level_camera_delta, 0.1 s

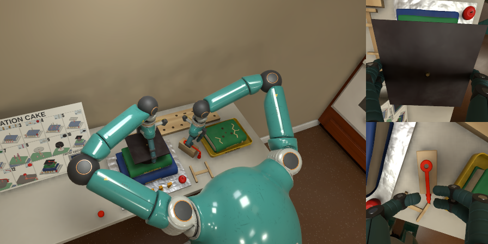R 162 1038 764, 0 100 1, 61 -1 79, 18, tips 0 -18 130, 12 17 131, -12 17 130. L -49 943 665, 0 100 -1, 41 -1 -91, 126, tips 0 80 142, 12 -79 143, -12 -79 143. Base. Camera 1133, 8 76 65, 99 -11 0

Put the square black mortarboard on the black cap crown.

R500500500500500500501t500500500i500500500m500501500 L500506500t500493503i500507503m500505502
